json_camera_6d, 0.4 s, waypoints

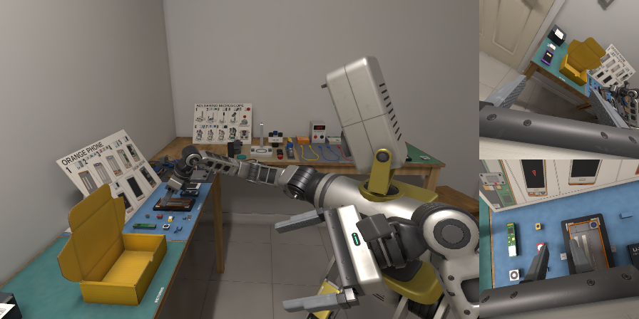R -279 153 1017, -52 79 32, 6 -34 94, 37. L 74 157 408, -88 34 34, 0 -71 70, 110. Camera 1322, -2 -94 -34
{"right": {"position": [-0.279, 0.153, 1.017], "rotation": [-0.852, -0.507, -0.131, 0.056, -0.338, 0.939], "gripper": 0.037}, "left": {"position": [0.074, 0.157, 0.408], "rotation": [-0.483, -0.615, -0.623, 0.002, -0.712, 0.702], "gripper": 0.110}}

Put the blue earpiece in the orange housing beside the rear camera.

{"right": {"position": [-0.242, 0.189, 0.933], "rotation": [-0.996, -0.084, -0.003, 0.026, -0.339, 0.940], "gripper": 0.037}, "left": {"position": [0.074, 0.157, 0.408], "rotation": [-0.483, -0.615, -0.623, 0.002, -0.712, 0.702], "gripper": 0.110}}
